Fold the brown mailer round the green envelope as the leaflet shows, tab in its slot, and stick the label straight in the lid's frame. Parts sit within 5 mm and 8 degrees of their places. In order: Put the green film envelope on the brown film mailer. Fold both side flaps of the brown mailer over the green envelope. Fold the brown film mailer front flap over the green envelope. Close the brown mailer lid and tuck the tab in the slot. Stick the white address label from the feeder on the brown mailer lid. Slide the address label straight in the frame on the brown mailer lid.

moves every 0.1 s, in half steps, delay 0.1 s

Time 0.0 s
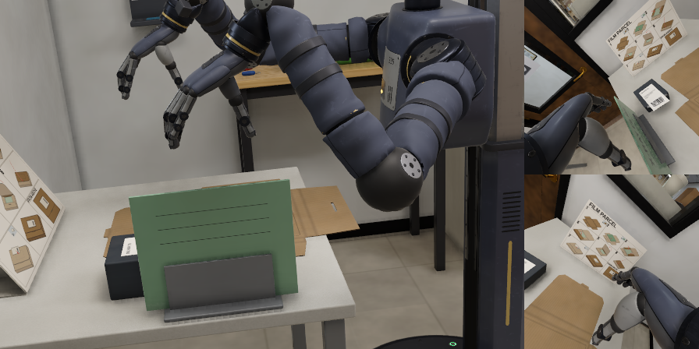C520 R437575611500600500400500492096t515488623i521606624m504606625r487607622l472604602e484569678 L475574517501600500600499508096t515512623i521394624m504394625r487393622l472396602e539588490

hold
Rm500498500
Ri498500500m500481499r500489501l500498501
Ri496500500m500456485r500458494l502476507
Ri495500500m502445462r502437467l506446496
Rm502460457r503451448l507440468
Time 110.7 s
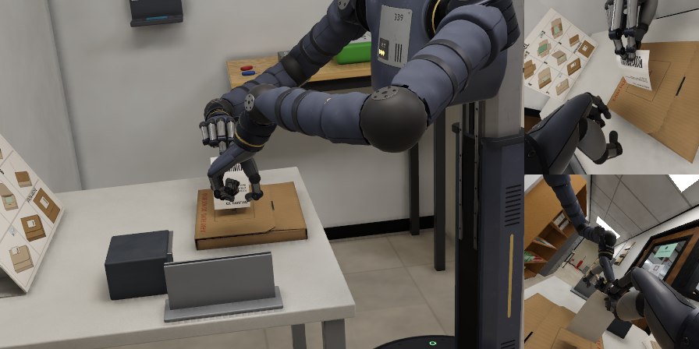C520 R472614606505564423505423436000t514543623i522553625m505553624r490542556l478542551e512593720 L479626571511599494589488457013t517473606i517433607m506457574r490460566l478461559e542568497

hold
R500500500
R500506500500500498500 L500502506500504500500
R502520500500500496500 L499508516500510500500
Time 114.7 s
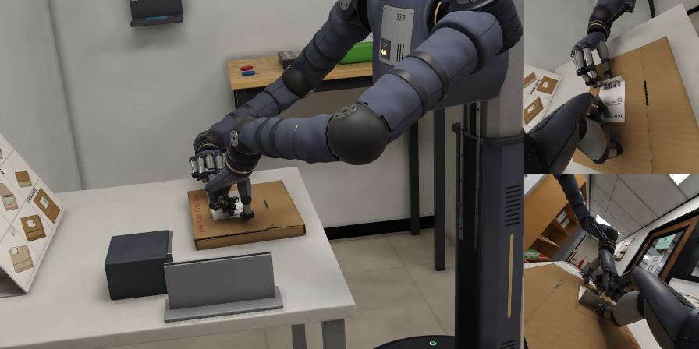C520 R462637619509564424503423436018t526528625i524561625m507561625r490542564l478540558e514600715 L474644595505600493563491423015t517473606i517429609m506457574r490460566l478461559e530578515

R480500498t486503500 Li499498504
Rt484503499r500499501 Li499499504
Rt482504499l501500501 Li499500504
R488498499500500502500t481504498 Li499501504
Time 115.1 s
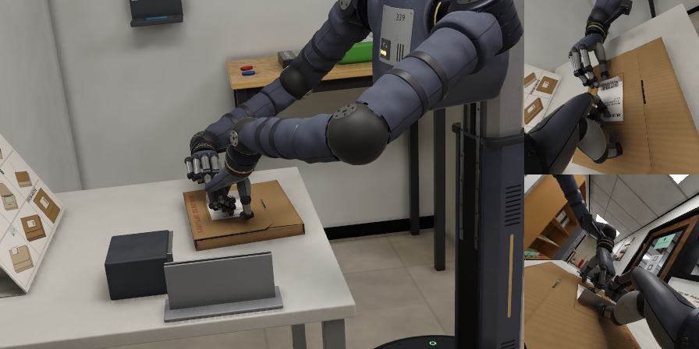C520 R461637619509564424503423436017t525529625i524561625m507561625r490540565l478539559e512600713 L474644595505600493563491423016t517473606i517429609m506457574r490460566l478461559e530578515

R496498500504494504500t479505497
R504498500505490506500t478505497 L511528493i500502504
R510498501505486506500t480506496
R520504500508484505500t505500501 Li500502503
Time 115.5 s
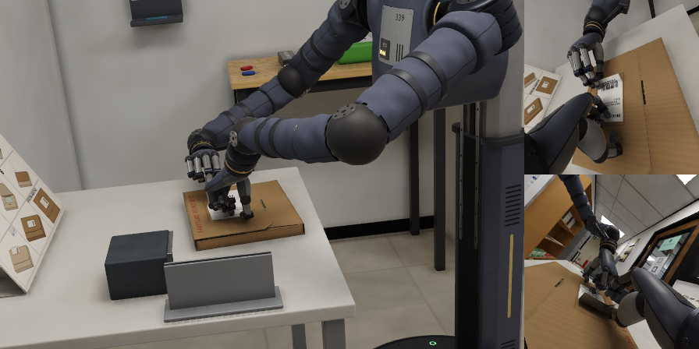C520 R462637619512567427510426434012t501534622i524561625m507561625r490540566l479539560e510598713 L474645595505600493563491423014t517473606i517431608m506457574r490460566l478461559e530578515

R512500497518490505500t512498502
R506500495530496506500t512498502 Li500502503
R503500492534498507500t506499501
R500500494532500505500t505498501 Li500502503
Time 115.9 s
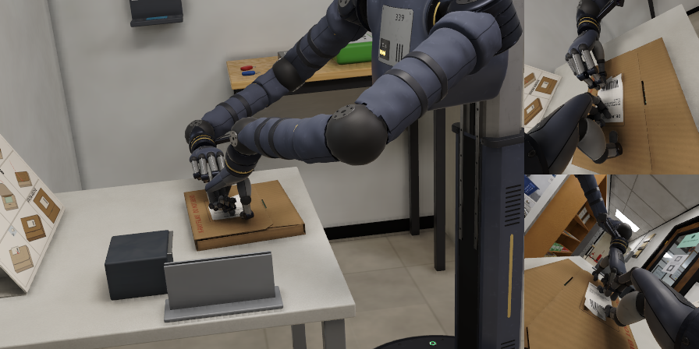C520 R464638619512578439516437424012t511534624i524561625m507561625r490540566l479539560e508594715 L474645595505600493563491423014t517473606i517432608m506457574r490460566l478461559e530578515

R500500500522500504500t506498501
R500500506510500503500t506497501
R499502510506500500500t506496501
R499502510t505495501
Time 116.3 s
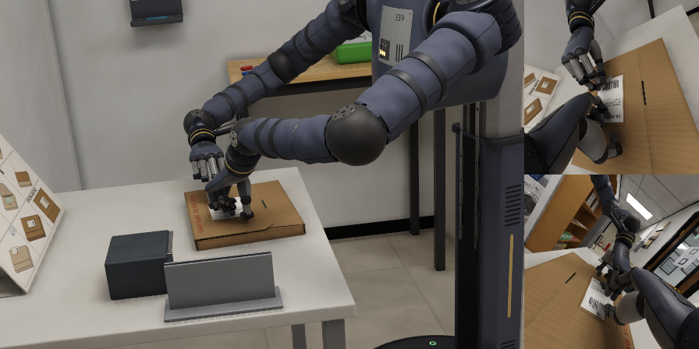C520 R464638619510586450518449416010t514537623i524561625m507561625r490540566l479539560e504589717 L474645595505600493563492423014t517473606i517432608m506457574r490460566l478461559e530579515

R499500508504500498500t503495501
Rt502495501 Li500502502
hold
hold
